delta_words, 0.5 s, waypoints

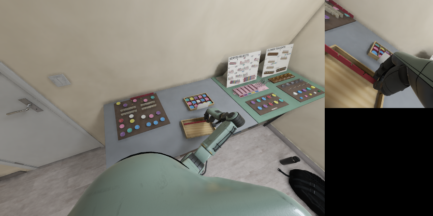R 353 726 450, -2 100 8, -18 -8 98, 0, tips 20 48 148, 31 64 150, 9 64 150, -14 52 67. Base. Head -20 52. Camera 1635, 0 79 62, 100 0 0

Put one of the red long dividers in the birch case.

R left 1 down 13 near 1 tipaway 0t502514495i498493497m499493496r500500500 B500500500 E500500
